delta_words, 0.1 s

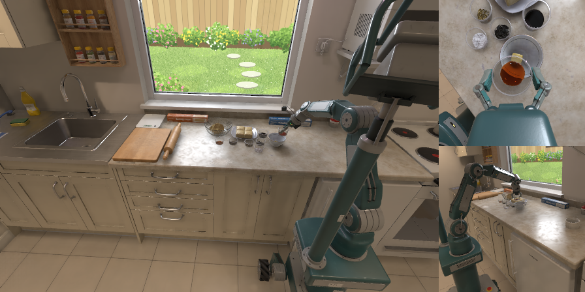R 390 628 1103, -48 82 31, 55 0 84, 62. Base. Camera 1668, 1 56 83, 100 -1 0

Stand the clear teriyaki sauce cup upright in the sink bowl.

R right 0 close 8 B501560500
